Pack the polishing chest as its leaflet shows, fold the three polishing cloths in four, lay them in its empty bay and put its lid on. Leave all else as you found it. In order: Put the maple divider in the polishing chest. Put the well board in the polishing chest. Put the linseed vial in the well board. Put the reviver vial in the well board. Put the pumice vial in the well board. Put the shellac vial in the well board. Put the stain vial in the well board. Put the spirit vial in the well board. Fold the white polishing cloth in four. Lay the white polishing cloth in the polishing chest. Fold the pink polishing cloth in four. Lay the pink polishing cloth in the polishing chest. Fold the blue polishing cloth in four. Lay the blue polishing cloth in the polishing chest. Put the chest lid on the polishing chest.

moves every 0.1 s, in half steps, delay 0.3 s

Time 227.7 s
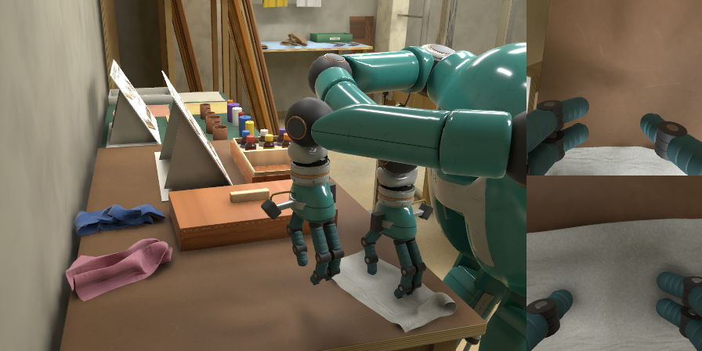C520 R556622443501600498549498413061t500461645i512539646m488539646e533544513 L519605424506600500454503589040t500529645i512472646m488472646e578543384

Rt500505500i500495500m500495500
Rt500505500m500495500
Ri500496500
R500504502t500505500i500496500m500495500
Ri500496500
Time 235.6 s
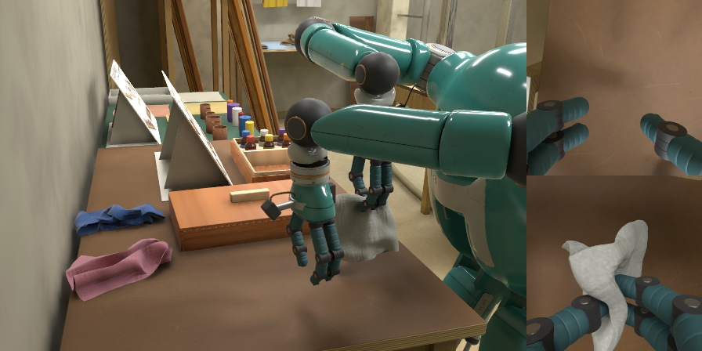C520 R546591463501600499541498409000t500493645i512505646m488504646e526526536 L518604424506600500454503589040t500529645i512472646m488472646e578543383

R484492559500508500500
R482494559502506500500
R482498557502506500500
R484502557500506500500e502496560
R484504559500506500500e504496562
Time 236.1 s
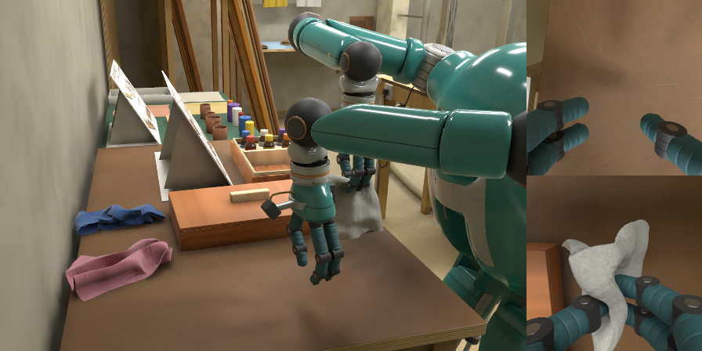C520 R541589479500600499535499407000t500493645i512505646m488504646e524525552 L518604424506600500454503589040t500529645i512472646m488472646e578543383

R482506559502508498500e506498558
R482508557502508498500
R482506557500506500500
R484508559502506500500
R484506559502506500500
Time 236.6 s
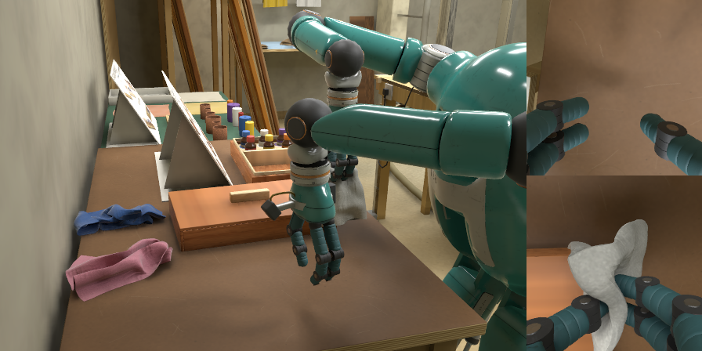C520 R536590495500600499529499404000t500493645i512505646m488504646e525524569 L518604424506600500454503589040t500529645i512472646m488472646e578543384

R484506557502506500500
R484506557500506500500
R484510559500506500500
R484512557
R484514557
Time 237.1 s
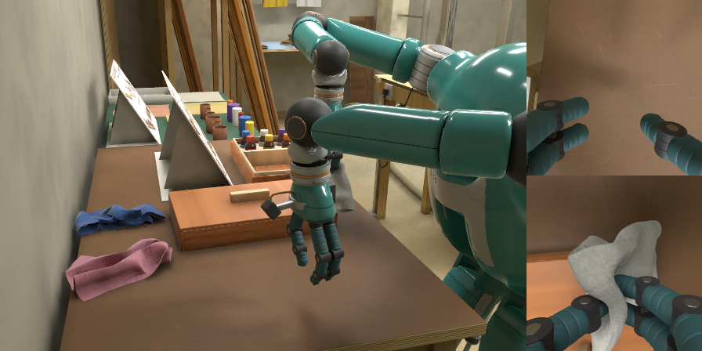C520 R532592511500600500524500403000t500493645i512505646m488504646e529526586 L518605424506600500454503589040t500529645i512472646m488472646e578543384

R484516557
R486518558e532498551
R486518558
R486516556
R486518558
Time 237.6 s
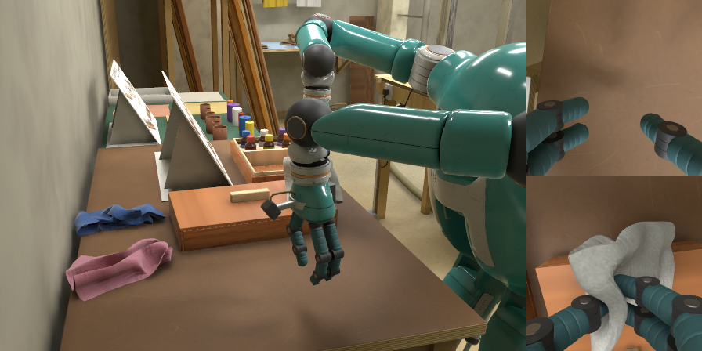C520 R527596526500600500522500402000t500493645i512505646m488504646e537527601 L518605424506600500454503589040t500529645i512472646m488472646e578543384

R486516558
R486514558
R486512558
R486512560
R486510560
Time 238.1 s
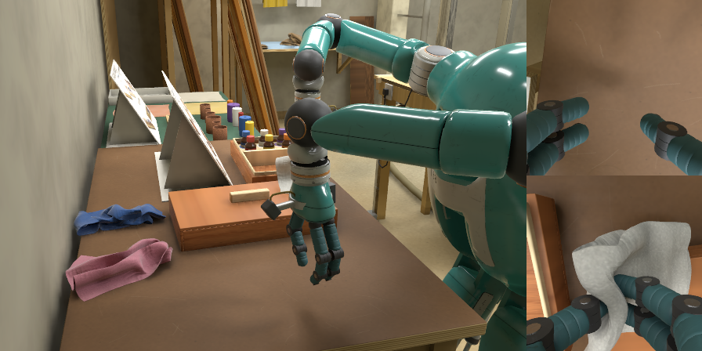C520 R523600542500600500522500402000t500493645i512505646m488504646e546528612 L518605424506600500454503589040t500529645i512472646m488472646e578543384

R484508559
R484510557
R486514558
R486518556
R486520556
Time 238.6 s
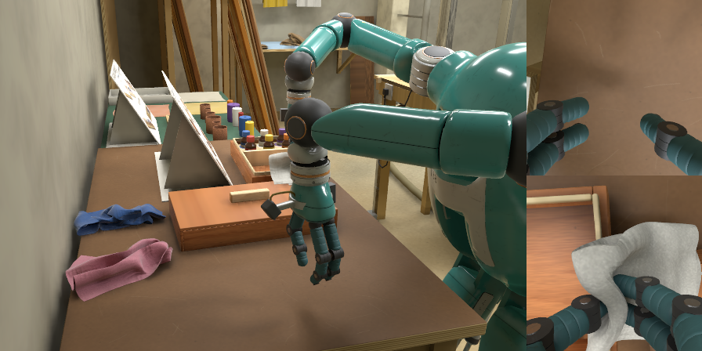C520 R519603558500600500522500403000t500493645i512505646m488504646e557528621 L518604424506600500454503589040t500529645i512472646m488472646e578543384

R486524554
R488528554
R488528554
R488526552
R489522542
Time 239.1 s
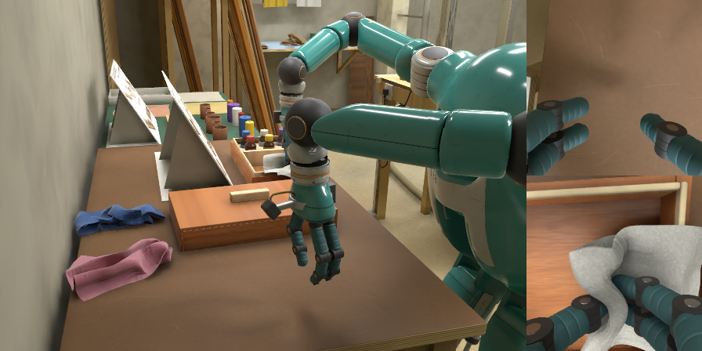C520 R515609573500600499522500402000t500493645i512505646m488504646e564528625 L518605424506600500454503589040t500529645i512472646m488472646e578543384

R491516530
R495508516
hold
hold
hold
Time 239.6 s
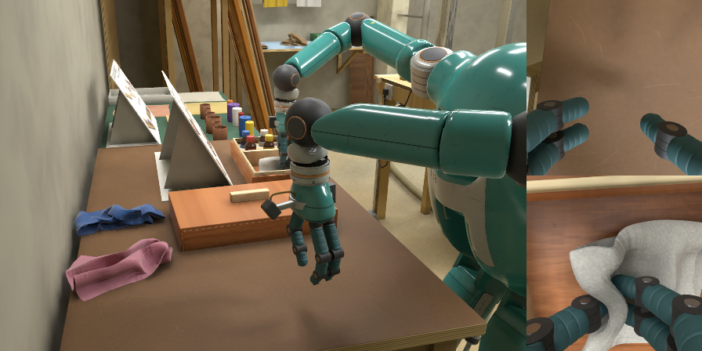C520 R512615583500600500522500402000t500493645i512505646m488504646e567528627 L518605424506600500454503589040t500529645i512472646m488472646e578543384

R498504502500500498500
R496510506
R496512506
R496510506
R498508506502498500500
hold
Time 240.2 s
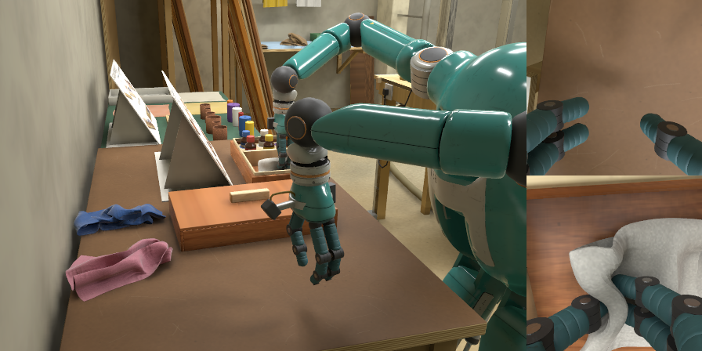C520 R512616584501600500522499402000t500493645i512505646m488504646e566529627 L518605424506600500454503589040t500529645i512472646m488472646e578543384

R500504500500500500500
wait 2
R500504504i500483491
R500504506t500514491i500492495m500490494
R500504506t500494498i500510499m500510499
R498504506t500479501i500521501m500523501
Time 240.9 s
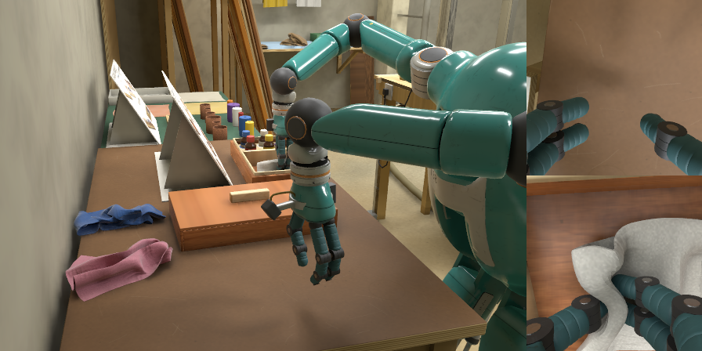C520 R511617584500600500523500403000t500493645i512505646m488504646e566529627 L519605424506600500454503589040t500529645i512472646m488472646e578543384

R498502506t500476501i500524501m500524501
R500500504t500481502m500519501
R500500504500500502500t500492500i500508500m500508500
R500500504
R498498504
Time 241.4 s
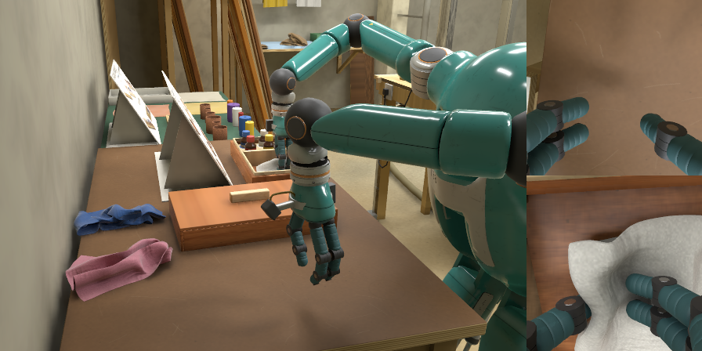C520 R511617586500600500523500403038t500471645i512527646m488527646e566529627 L518604424506600500454503589040t500529645i512472646m488472646e578543384

hold
R498496502
R500494504
R500492506
R498488506
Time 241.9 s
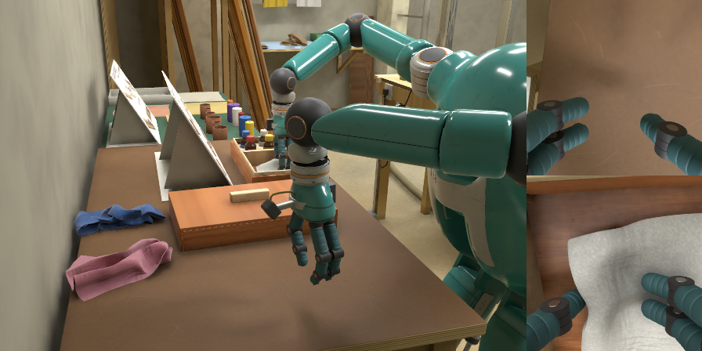C520 R511617587500600500523500403042t500469645i512529646m488529646e567529627 L518604424506600500454503589040t500529645i512472646m488472646e578543384

R498484508
R498480512
R496476514
R496474514
R498472514
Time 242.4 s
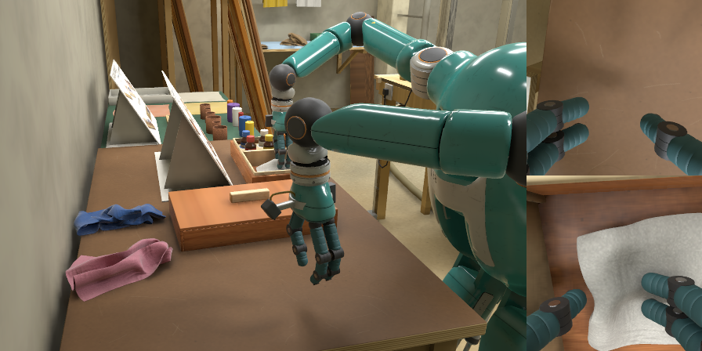C520 R510613589500600500523500403042t500469645i512529646m488529646e569527628 L518605424506600500454503589040t500529645i512472646m488472646e578543384

R498466514
R498460510
R498456504
R500454496
R502452490
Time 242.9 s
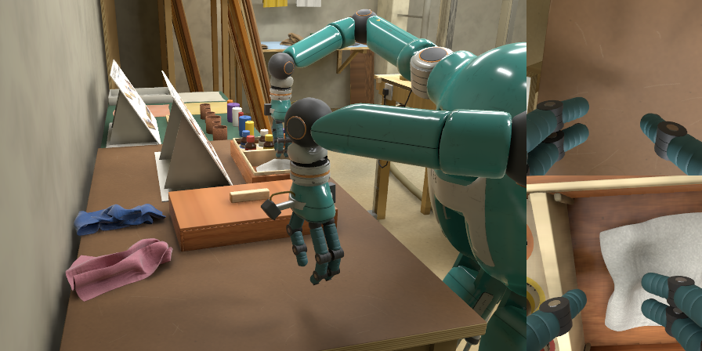C520 R509605592500600500523500403042t500469645i512529646m488529646e572525629 L518604424506600500454503589040t500529645i512472646m488472646e578543384

R505454484
R505462482
R502478486
R500492494
hold
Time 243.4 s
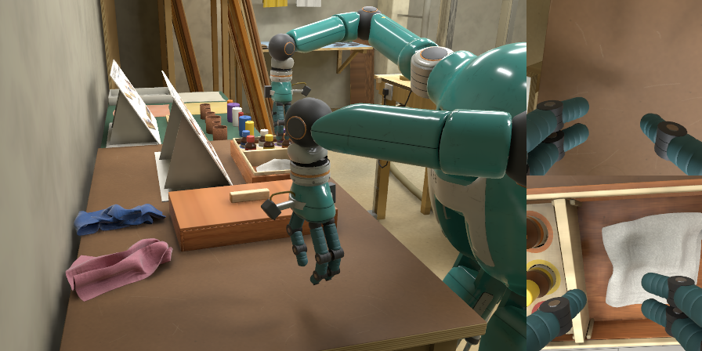C520 R510593590499600500523500403042t500469645i512529646m488529646e574524629 L518604424506600500454503589040t500529645i512472646m488472646e578543384

hold
R500500490t500501500i500499500m500499500 L498498506500492500500t500498500i500501500m500501500
R499500476500498500500t500507499i500495500m500494499 L496498512500482500500t500493499i500505499m500505499
R497498462500494500500t500502500i500499500m500498500 L491496518500474502500t500498500i500502500m500502500
R498496452500494500500t500509498i500494499m500493499 L489494524500468502500t500492498i500506499m500506499
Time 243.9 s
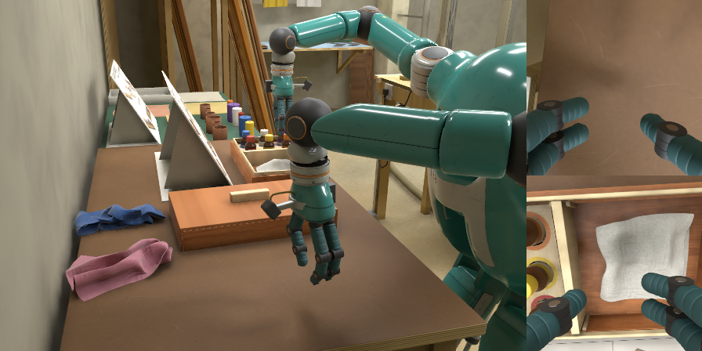C520 R510591588500600500523500403042t500470645i512529646m488529646e573524628 L518604424506600500453503588039t500529645i512472646m488472646e578543384

R498496446500494500500t500499501i500500501m500501501 L487492526500464502500t500501501i500500501m500500501
R496498446500494500500 L489494526498464502500
R496498448500494500500i500502501e465500481 L489494526498464502500
R498496448500492500500m500501500e467494479 L489494528500464502500t500502500i500499500m500499500
R496496446500492500500e465498479 L489494528500464502500
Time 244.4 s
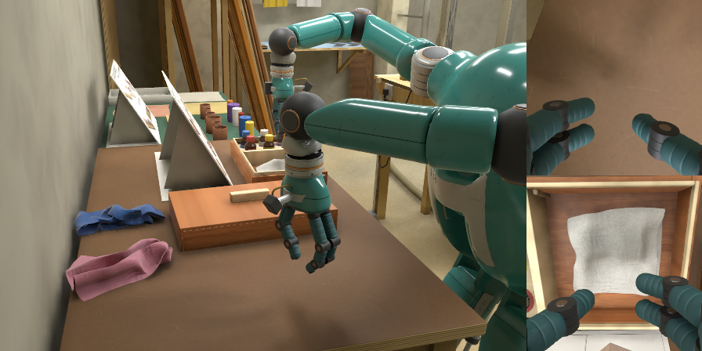C520 R510590575500600500528500404034t500474645i512526647m488525647e565526625 L516603431504600500429503570032t500524645i512476647m488476647e574543387

R496500448498494498500 L489494526500464500500
R494498450498494500500 L489492526500464502500
R492498452500494500500 L489494526500464502500
R490500454500494500500 L489494528498464502500
R486500455500494500500 L489494526498464502500
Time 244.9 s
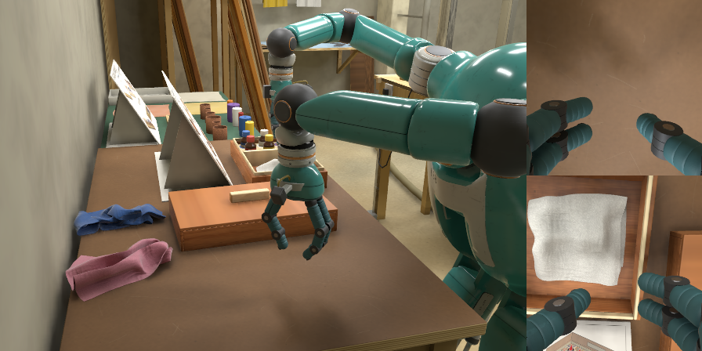C520 R508589560500600500535500406037t500473646i512527647m488526647e556525620 L512601439503600501408502539034t500526645i512475647m488475647e571542392

R481500457500492500500 L487494528500464502500
R479500457500492500500 L485496527500464502500
R477502459500494500500 L485496529500464502500
R475502461500494502500 L485496529500464502500
R473502463500494502500 L483496529500464502500
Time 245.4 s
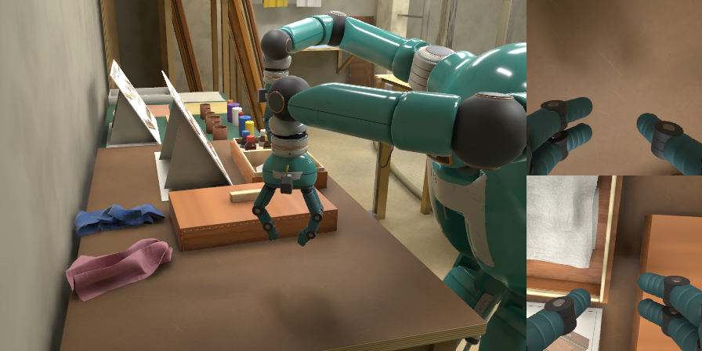C520 R505590549500600500540500408037t500473646i512527647m488526647e546527611 L509600445501600501400501509034t500526645i512475647m488475647e566541397

R471504465500494500500 L481496529502464502500
R469506467500494500500 L481498531504466504500
R465506467500496500500 L479498531508466506500
R463506469500496500500 L477498531510466508500
R461506473500494500500 L477500531508466508500
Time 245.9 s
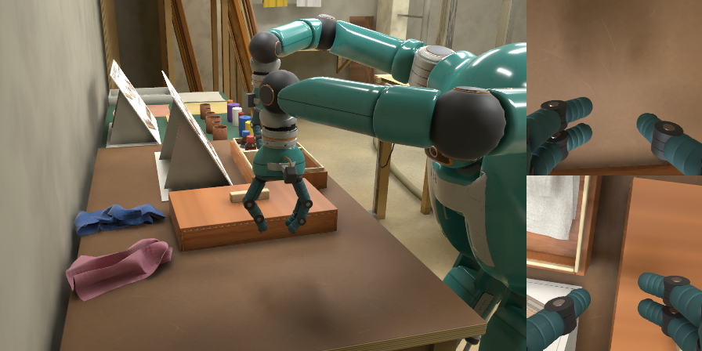C520 R497590539500600500545500411037t500473646i512527647m488526647e537529602 L504599453499600502403499476034t500526645i512475647m488475647e562541404

R459506475500494502500e477504463 L477500533508466508500
R457508474500494502500e479502461 L475500533508466508500
R455508476500494500500 L475500535510466508500
R453508476500496500500 L473500535510466508500
R453510476500496500500 L473504535508466508500
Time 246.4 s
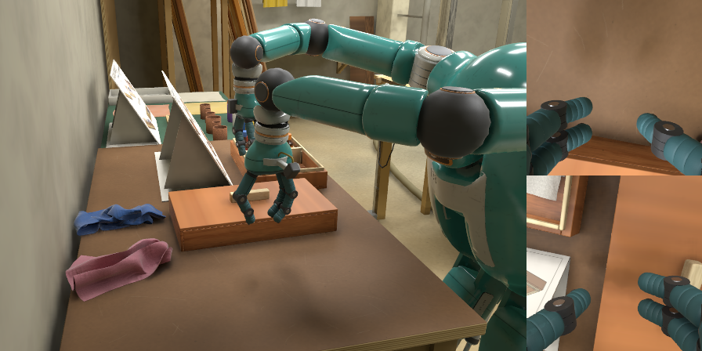C520 R486592531500600500550500413037t500473646i512527647m488526647e530531592 L498599462490599507416496446034t500526645i512475647m488475647e560542409

R453508476500494502500 L473502535508466508500
R453506478500494502500 L473500535508466508500
R453508478500494500500 L473500535510466508500
R451508476500494500500 L473500535510466510500
R451508474500496502500 L473502537508466508500
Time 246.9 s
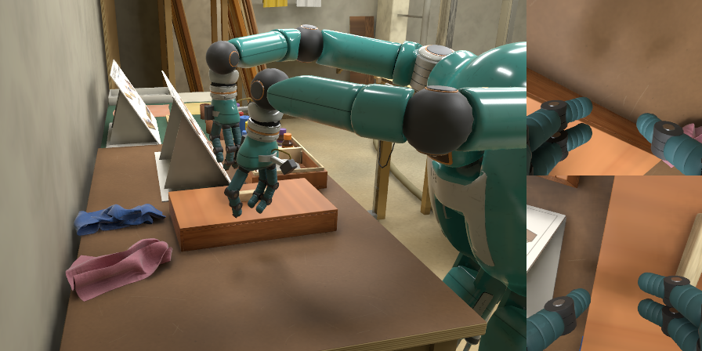C520 R474594524501600500554500416037t500473646i512527647m488526647e525535579 L490599472480598510438496421034t500526645i512475647m488475647e557543416

R453506476500496502500 L473502537508466508500
R455506478500494502500 L475502535508468508500
R463506481 L479500527508474506500
R473504485500498502500 L483500519506482506500
R484500493500498500500 L492500510502490504500
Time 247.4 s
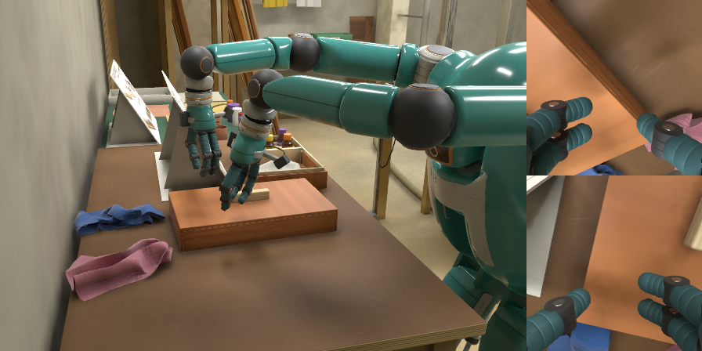C520 R461597518501600500558499419037t500473646i512527647m488526647e521539562 L483599482470595509467499406034t500526645i512475647m488475647e554544425

hold
R500500500
hold
L500500500 B500500501
B504496510
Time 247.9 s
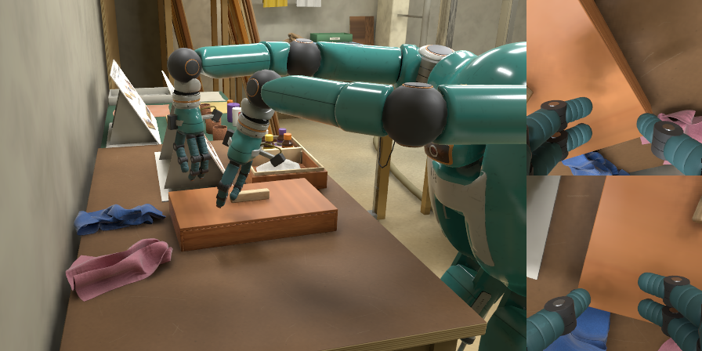C520 R457597516501600500559499419037t500473646i512527647m488526647e521540555 L480599485467594508475500403034t500526645i512475647m488475647e554544428

B511489527
B518483545
R494506502500500500500 B522478556
B524477560
R500498500 B523478556
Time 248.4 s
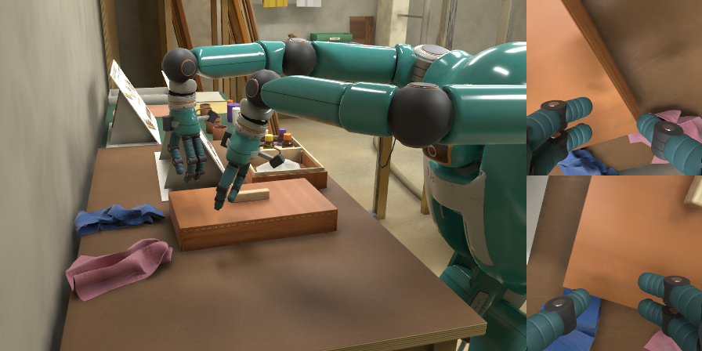C520 R452597506500600500565500424037t500473646i512527647m488526647e512540550 L478599476466594506482500402034t500526645i512475647m488475647e555544425

B518483545
B511489529
hold
hold
hold
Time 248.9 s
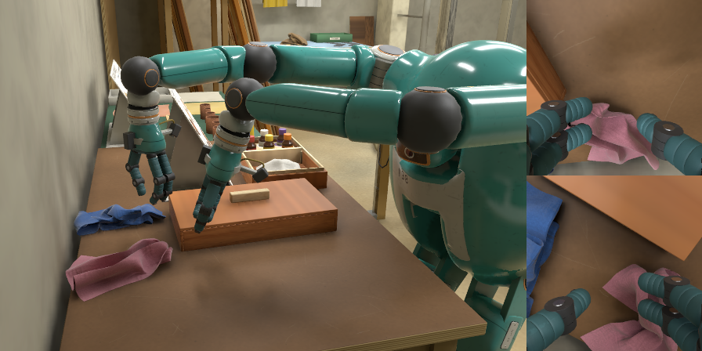C520 R440598480501600500578500437037t500473646i512527647m488526647e493540534 L471600455466594500501500400034t500526645i512475647m488475647e557544419

hold
hold
hold
hold
R500502498500502500500t500502500i500498500m500498500 L512496490500502498500t500501500i500499500m500499500
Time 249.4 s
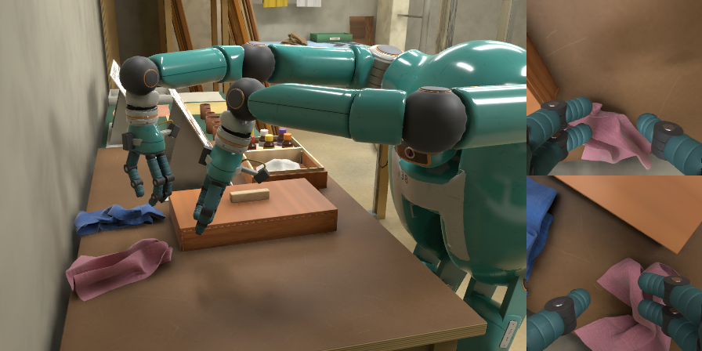C520 R441597480500600500578500437037t500473646i512527647m488526647e493540534 L471600455466594500501500400034t500526645i512475647m488475647e557544419

R498506496498504500500t500504499i500497499m500497499 L527492479498506496500
R496512494498506502500t500501500i500499500m500499500 L541490465498510494500
R496514494498508502500i500499500 L551486460498512494500i500499500m500499500
R496514494498510500500t500499500 L556484456498512492500
R496514492496510500500 L558484454498512492500
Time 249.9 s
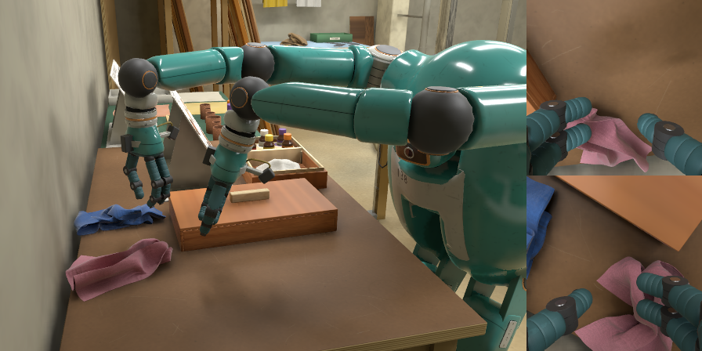C520 R440598479500600499576499435032t500475645i512525646m488524646e493541534 L477598451468595500496499400036t500527645i512474647m488474647e560543413

R496516492496508502500 L556484454498514492500
R494516492498508502500 L556484456498514490500
R494514494498510502500 L556482456498512490500
R496516494498510502500 L556484456498512492500
R498518496498508502500 L558484456498514492500
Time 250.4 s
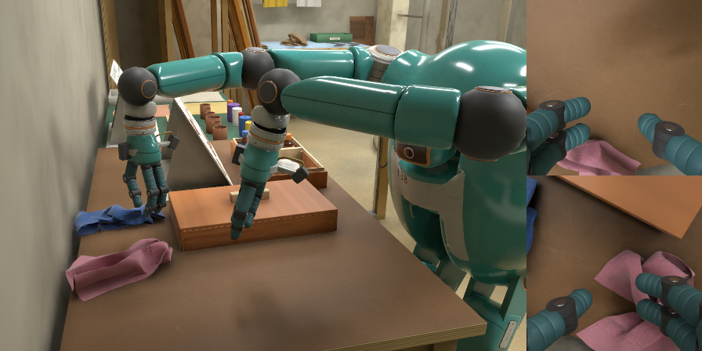C520 R439603477499600497570498429034t500474645i512525647m488525647e493543532 L492593439474597502484498401037t500527645i512474647m488474647e571540399

R498518496496508502500 L558486458498514492500
R496518496496510502500 L557486460498514492500
R496518496498510500500 L559488460496512492500
R496516494498506500500 L561488460496512492500
R496516494498504502500 L563490462498514490500
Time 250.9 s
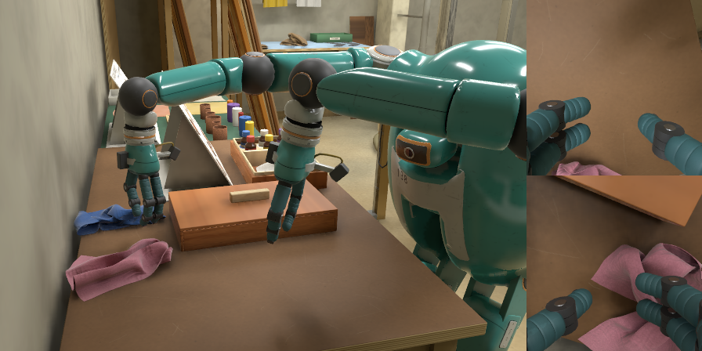C520 R438607476497600494564497423034t500474645i512524647m488525647e493546532 L508589427481598503471498404037t500527645i512474647m488474647e584537388

R496516494 L563490464498514490500
R496516494 L563492466498514492500
R496518496 L563492466498514492500
R498520496 L563492466498512492500
R498520496 L565492466498512492500
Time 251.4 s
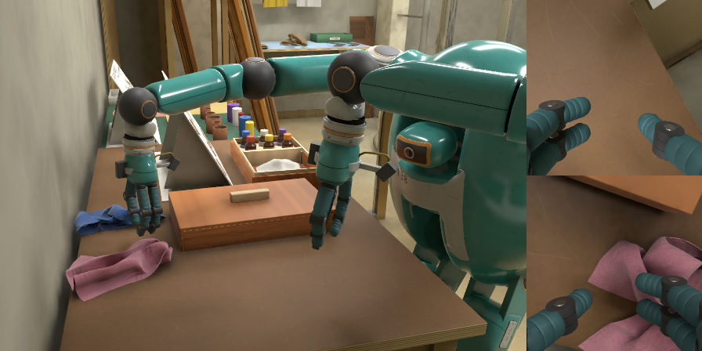C520 R437612474496600493561497421034t500474645i512524647m488525647e494549530 L525586417489599502459498409037t500527645i512474647m488474647e598535380

R498520496 L565494466496514492500
R498522498 L565494466496514490500
R498522500 L561492466498514492500
R498518500 L549494474498510494500
R498512498 L537496481498506494500
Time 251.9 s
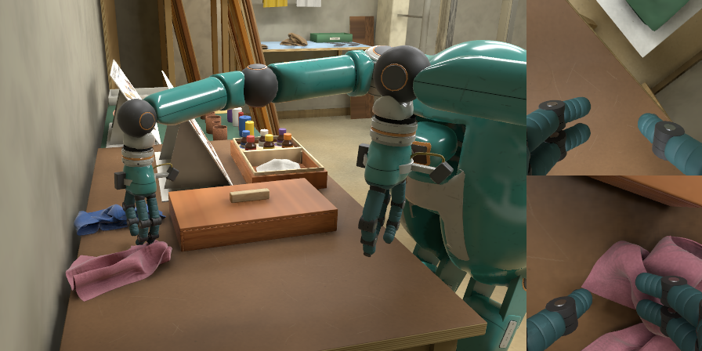C520 R437617473496600493561497421034t500474645i512525647m488525647e495552526 L543584408496600501448499415037t500527645i512474647m488474647e613533376

L518498491500504496500
hold
L500500500
Le500492502
hold
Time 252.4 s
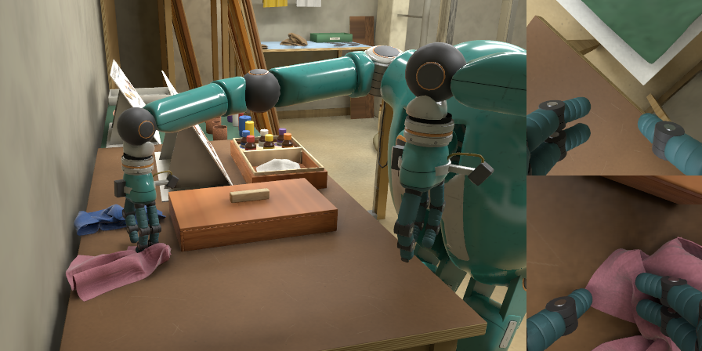C520 R437620473496600493561497421034t500474645i512524647m488525647e496554525 L551583403500600500443500418037t500527645i512474647m488474647e621531375

hold
hold
hold
R500502500
R500504500
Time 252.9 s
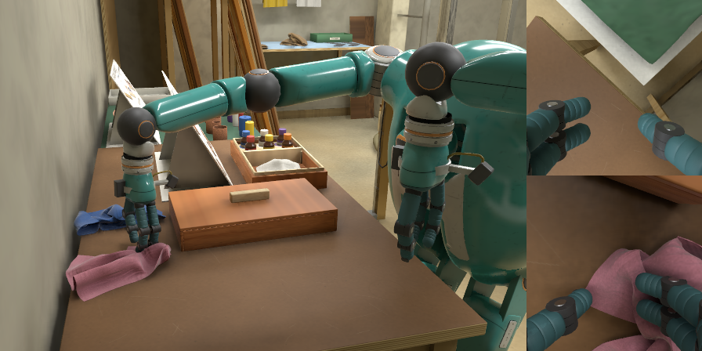C520 R437620473496600493561497421034t500474645i512524647m488525647e496554525 L551583403500600500443500418037t500527645i512474647m488474647e621530375

R500506500
hold
R500506498
R500506498
R500506500
Ri500501500
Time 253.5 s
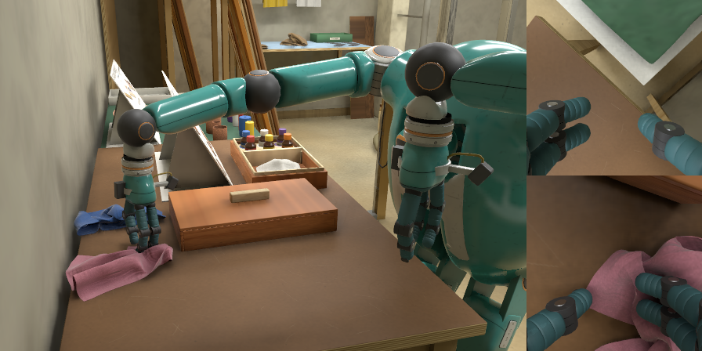C520 R436621473496600493561497421034t500474645i512524647m488525647e496554524 L551583403500600500443500418037t500527645i512474647m488474647e621530375

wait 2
R498504500i500502501
hold
R500504500
hold
Ri500501501m500499500
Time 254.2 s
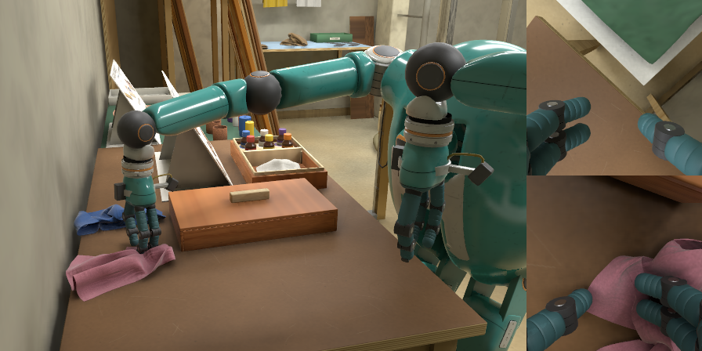C520 R437622473496600493561496421033t500474645i512524646m488525647e497555523 L551583403500600500443500418037t500527645i512474647m488474647e621530375

Rt500505500i500496501m500495500
hold
Ri500496500m500495500
Rt500505500i500495500m500495500
Rt500504500i500495500m500495500
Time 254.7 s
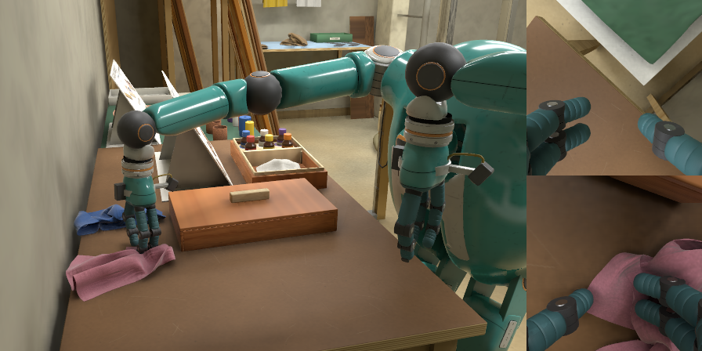C520 R437622472497600493561496421027t500477645i512522647m488522647e497555523 L551583403500600500443500418037t500527645i512474647m488474647e621531375

Rt500504500m500495500
Rt500504500i500496500m500495500
Rt500504500i500496501m500495500
Rt500504500m500495500
R498506502t500504500i500497501m500495500
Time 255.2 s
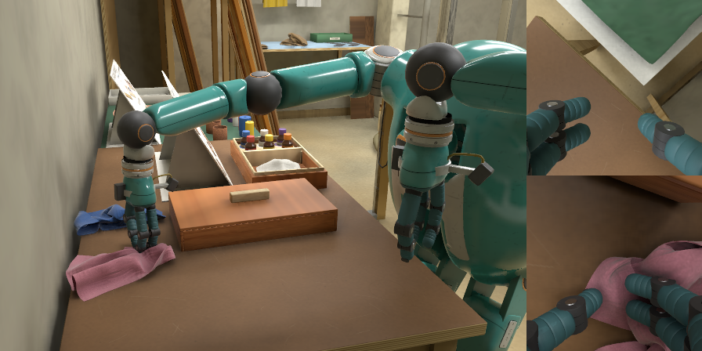C520 R437622472496600493561496421014t500484645i512515646m488514647e497555523 L551583403500600500443500418037t500527645i512474647m488474647e621531375

Rt500504500i500496500m500495500
Rt500504500i500496500m500495500
Rt500504501i500496501m500494500
Rt500504500i500497501m500494500
Rt500505500i500497501m500494500
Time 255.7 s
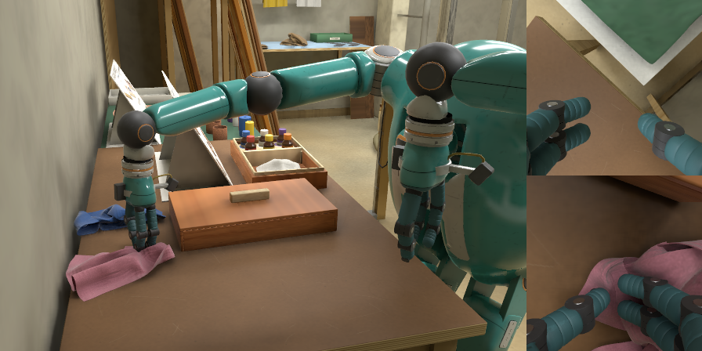C520 R437622472496600493561496421003t500489645i512510646m488508647e497555523 L551583403500600500443500418037t500527645i512474647m488474647e621530375

Rt500506500i500496501m500495500
Ri500501500
Rt500503499i500499500m500498499
R500506504t500513493i500490496m500489495
R500506502t500522487i500483492m500482490
